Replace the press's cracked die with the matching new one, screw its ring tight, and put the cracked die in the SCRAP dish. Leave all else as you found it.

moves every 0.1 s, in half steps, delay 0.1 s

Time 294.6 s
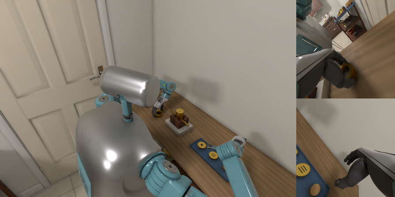C536 R599676379528594517567468567064t515507625i521587625m504586625e567651282 L512708490500600500573500568051t515486624i521421625m504419625e467639496

L503428494512492484500
L508412487521482471500
L516400482522472465500
L523394477516464464500
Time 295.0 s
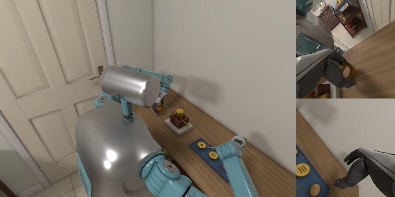C536 R599676379529594517567468567064t515507625i521587625m504586625e567651282 L514690488517598514562479575051t515486624i522422625m503420625e456629499

L535396473503458473500
L546402468490454481500
L560420462482450486500e513472492
L569442455478448489500e523478491
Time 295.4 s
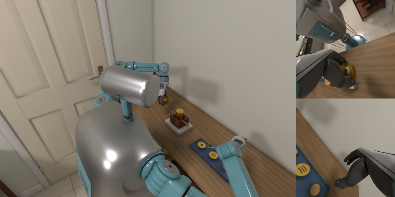C536 R599676379528594517567468567064t515507625i521587625m504586625e567651282 L524670481527595518529474592051t515486624i522422625m503420625e452622498

L579466452474446499500e547490488
L586482449468446514500e570494479
L586494451469450528500
L577494456474454532500
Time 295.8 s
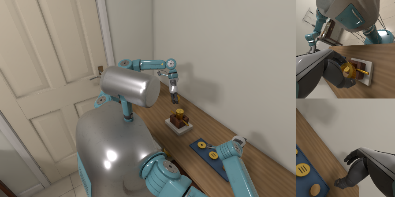C536 R599676379529594517567468567064t515507625i521587625m504586625e567651282 L541664470513599506492494600051t515486624i522422625m503420625e467619494

L556500467485466524500
L536500479493478511500
L519500490499488504500
L509500495500494500500
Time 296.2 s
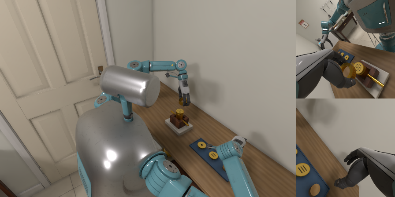C536 R599676379529594517567468567064t515507625i521587625m504586625e567651282 L549664465500600500474500597051t515486624i522422625m503420625e477620489

L504500498
hold
L498498500500500500500
Lt502466492m501511498
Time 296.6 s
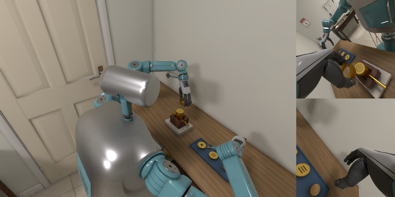C536 R599676379529594517567468567064t515507625i521587625m504586625e567651282 L550664464500600500473500596051t515486624i522422625m503420625e477620489

hold
hold
L489512491
L477524481
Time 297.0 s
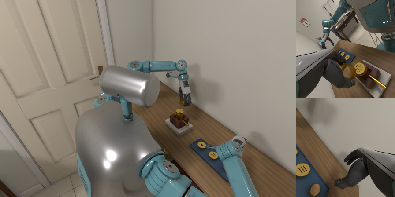C536 R599676379528594517567468567064t515507625i521587625m504586625e567651282 L550665464500600500473500596051t515486624i522422625m504420625e477620489

L469530476
L471528475
L480528482
L489528491
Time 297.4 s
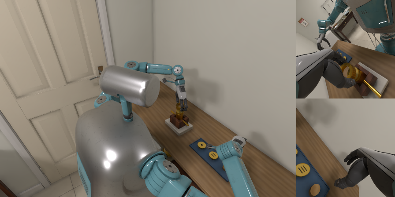C536 R599676379528594517567468567064t515507625i521587625m504586625e567651282 L544671459500600500473500596051t515486624i522422625m504420625e471621492

L496528497
L500524498
L500520500
L500518500
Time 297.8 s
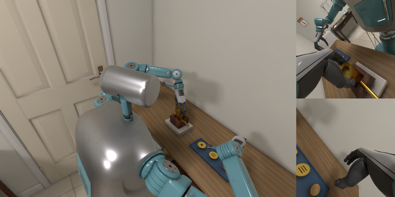C536 R599676379528594517567468567064t515507625i521587625m504586625e567651282 L543677459500600500473500596051t514486624i522422625m504420625e470624493

hold
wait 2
L498502500
L498504500500504500500
L498502500500514500500m501512497
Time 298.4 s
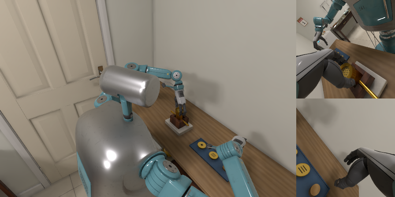C536 R599676379528594517567468567064t515507625i521587625m504586625e567651282 L543678459500600500473500596050t514486624i522423625m504420625e470625494

L500502502500528500500
L500504502500548502500
L498504502500566502500
L501504504502590500500
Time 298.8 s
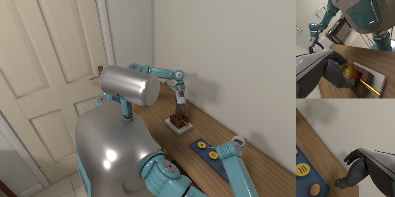C536 R599676379529594517567468567064t515507625i521587625m504586625e567651282 L543678459500600500493500600050t514486624i522423625m504420625e475626491

L501504504502608500500
L502504504500616500500
L502504504500616502500
L504504499502616500500e559472428
